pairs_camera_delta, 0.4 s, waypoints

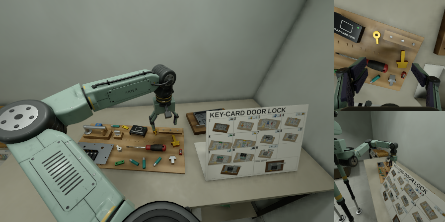R -12 63 616, 0 75 66, 97 -15 17, 94. Base. Camera 1349, 0 -75 -66

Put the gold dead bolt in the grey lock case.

position x=+48 y=+45 z=+42 rotation rx=+0.3 ry=-0.1 rz=+0.2 grip=-54 | base forward=+0 left=+0 turn_left=+0.0
